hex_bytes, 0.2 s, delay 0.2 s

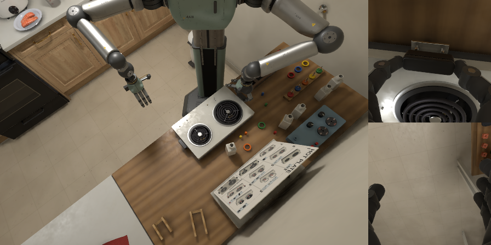R -385 1022 632, 0 100 0, 52 0 -86, 115, tips 0 -67 145, 23 66 147, 0 66 147, -23 66 147. L 190 1112 637, -3 100 6, 62 7 -78, 59, tips 0 37 144, 23 -103 128, 0 -39 147, -23 -103 128. Base. Camera 1204, -12 91 40, 99 13 0

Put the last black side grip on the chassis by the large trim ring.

80080080080080080016B800800800800800800800800800800800800803809835800800800A72800800800800800800800800800800800800800800800
